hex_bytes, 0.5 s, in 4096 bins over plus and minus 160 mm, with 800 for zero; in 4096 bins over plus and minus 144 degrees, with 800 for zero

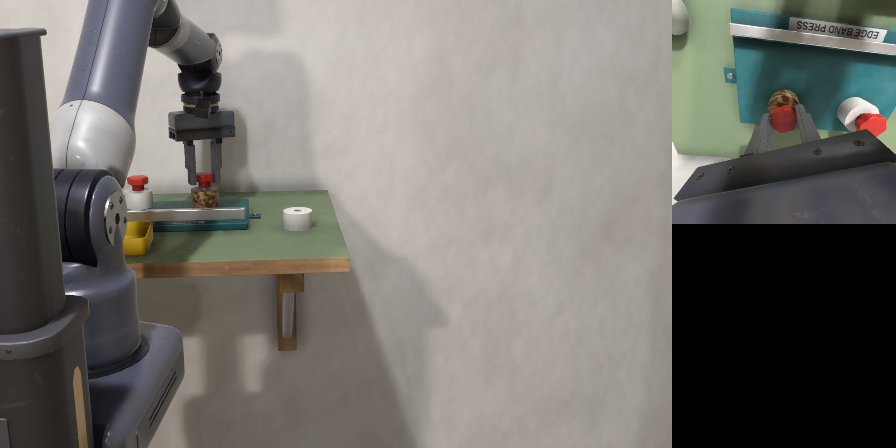R -243 336 1506, 0 100 0, -88 0 -47, 34. Camera 406, 0 27 96, 100 0 0

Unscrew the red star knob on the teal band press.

7FF8097FF7FD802474FFF
